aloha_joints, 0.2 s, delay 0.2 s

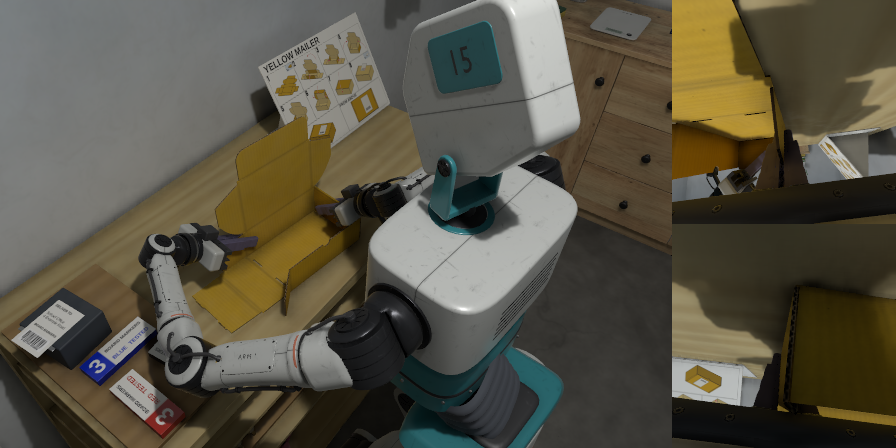R joints 61 45 -91 125 8 -81 90, 521 -157 30, 80 -1 -60, 2 100 0, 11. L joints 56 31 -56 63 116 -70 -78, 558 55 44, -2 -87 -50, 100 -1 -2, 3. Torso joints 291. Base. Camera -229 599 1025, 49 -52 -70, -73 -69 0
[0.975, 0.533, -0.983, 1.100, 2.029, -1.220, -1.360, 0.02, 1.070, 0.783, -1.580, 2.180, 0.146, -1.409, 1.563, 0.09, 0.291, 0.000, 0.000, 0.000]

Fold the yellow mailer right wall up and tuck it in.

[0.973, 0.525, -0.984, 1.088, 2.027, -1.220, -1.369, 0.00, 1.069, 0.776, -1.620, 2.143, 0.131, -1.374, 1.591, 0.08, 0.288, 0.000, 0.000, 0.000]
